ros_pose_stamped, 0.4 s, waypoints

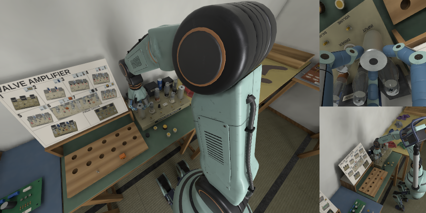R 445 58 152, 1 -1 -100, 86 51 1, 36, tips 0 -24 145, 23 13 145, -23 14 145. Base. Camera 43 170 629, 55 -34 -77, -52 -85 0
pose: {position: {x: 0.4448, y: 0.0582, z: 0.1525}, orientation: {x: 0.493, y: 0.870, z: 0.000, w: 0.006}}
gripper: {position: 0.0356}
thumb: {thumb_x: 0.0000, thumb_y: -0.0242, thumb_z: 0.1447}
index: {index_x: 0.0226, index_y: 0.0134, index_z: 0.1453}
middle: {middle_x: -0.0230, middle_y: 0.0140, middle_z: 0.1453}
base: {forward: 0.0000, left: 0.0000, turn_left: 0.000}

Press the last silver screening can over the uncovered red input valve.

pose: {position: {x: 0.4447, y: 0.0584, z: 0.1414}, orientation: {x: 0.493, y: 0.870, z: 0.000, w: 0.006}}
gripper: {position: 0.0207}
thumb: {thumb_x: 0.0000, thumb_y: 0.0083, thumb_z: 0.1250}
index: {index_x: -0.0194, index_y: -0.0106, index_z: 0.1105}
middle: {middle_x: 0.0197, middle_y: -0.0094, middle_z: 0.1104}
base: {forward: -0.0001, left: 0.0002, turn_left: 0.000}
